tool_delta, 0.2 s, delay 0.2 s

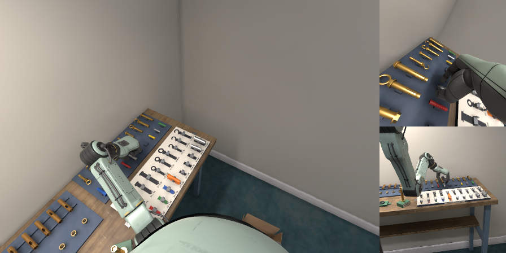R -289 748 469, -6 99 9, 54 -5 84, 12, tips 19 35 149, 21 78 150, 8 53 89, -13 48 80. Base. Camera 790, 0 76 65, 100 0 0

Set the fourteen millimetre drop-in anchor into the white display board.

R499500509500500500492t500506500i500496500m500500500r500500500 B500500500
